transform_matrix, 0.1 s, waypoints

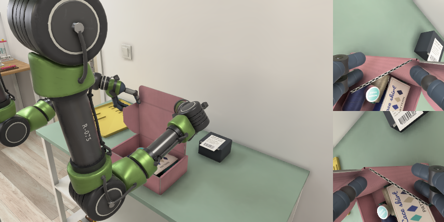R 593 -141 1049, 56 30 -77, -30 -79 -53, 55, tips 0 -35 145, 12 35 146, -12 39 147. L 587 152 1047, 57 -28 -77, 34 -78 53, 54, tips 0 35 145, 12 -35 146, -12 -38 147. Base. Camera -152 -630 1553, 70 55 -45, 63 -78 2
right matrix: 0.771 -0.305 0.559 0.593 -0.531 -0.793 0.299 -0.141 0.352 -0.528 -0.773 1.049; gripper: 0.055; thumb: 0.000 -0.035 0.145; index: 0.012 0.035 0.146; middle: -0.012 0.039 0.147
left matrix: 0.750 0.338 0.569 0.587 0.563 -0.778 -0.279 0.152 0.349 0.529 -0.774 1.047; gripper: 0.054; thumb: 0.000 0.035 0.145; index: 0.012 -0.035 0.146; middle: -0.012 -0.038 0.147
base: 0.000 0.000 0.000

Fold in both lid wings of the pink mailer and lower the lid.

right matrix: 0.760 -0.243 0.603 0.581 -0.446 -0.869 0.212 -0.123 0.473 -0.430 -0.769 1.045; gripper: 0.057; thumb: 0.000 -0.038 0.146; index: 0.012 0.037 0.147; middle: -0.012 0.038 0.147
left matrix: 0.741 0.278 0.612 0.575 0.476 -0.859 -0.186 0.132 0.474 0.429 -0.769 1.045; gripper: 0.057; thumb: 0.000 0.038 0.146; index: 0.012 -0.037 0.146; middle: -0.012 -0.037 0.147
base: 0.001 0.001 0.000
